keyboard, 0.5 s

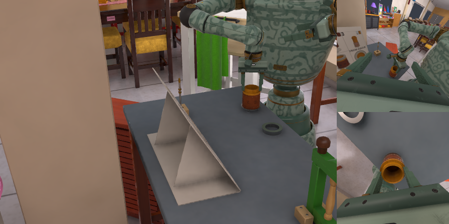R 300 656 1457, 0 100 1, -99 0 16, 56. L 399 388 1287, -77 31 56, 58 -4 81, 110. Base. Camera 751, -3 46 89, 100 6 0

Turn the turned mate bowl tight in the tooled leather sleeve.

R> e56 j1 x12
